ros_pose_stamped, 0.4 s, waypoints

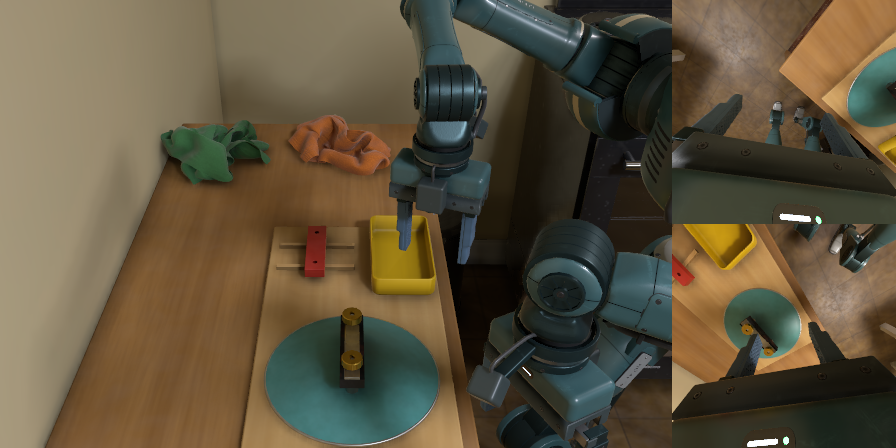R 439 -112 211, 0 0 -100, -66 75 0, 66. L 514 174 193, 0 0 -100, 0 -100 0, 110. Base. Camera 874 495 752, -36 -74 -57, -90 44 -1
right_pose: {position: {x: 0.4390, y: -0.1123, z: 0.2114}, orientation: {x: 0.352, y: -0.936, z: 0.000, w: 0.001}}
right_gripper: {position: 0.0659}
left_pose: {position: {x: 0.5136, y: 0.1742, z: 0.1930}, orientation: {x: 1.000, y: 0.000, z: 0.000, w: 0.000}}
left_gripper: {position: 0.1100}
base: {forward: 0.0000, left: 0.0000, turn_left: 0.000}

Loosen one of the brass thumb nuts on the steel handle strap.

right_pose: {position: {x: 0.4779, y: -0.1071, z: 0.1918}, orientation: {x: -0.080, y: -0.997, z: 0.001, w: -0.004}}
right_gripper: {position: 0.0529}
left_pose: {position: {x: 0.5137, y: 0.1743, z: 0.1928}, orientation: {x: 1.000, y: 0.000, z: 0.000, w: 0.000}}
base: {forward: -0.0002, left: -0.0002, turn_left: 0.000}
